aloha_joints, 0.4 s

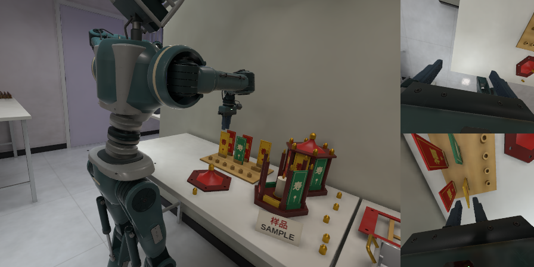R joints 90 4 -102 54 -83 80 -41, 571 -23 189, 0 0 -100, -100 -1 0, 26. L joints -12 117 21 108 -62 88 -155, 379 388 380, 1 -1 -100, 0 -100 1, 110. Torso joints 491. Base. Camera -366 -702 463, 71 65 -27, 70 -71 9
[-0.201, 2.041, 0.361, 1.885, -1.090, 1.536, -2.700, 1.00, 1.578, 0.078, -1.781, 0.945, -1.444, 1.403, -0.723, 0.24, 0.491, 0.000, 0.000, 0.000]

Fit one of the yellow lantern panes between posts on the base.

[-0.203, 2.042, 0.362, 1.884, -1.089, 1.535, -2.700, 1.00, 1.557, 0.073, -1.788, 0.929, -1.453, 1.385, -0.733, 0.24, 0.491, 0.000, 0.000, 0.000]
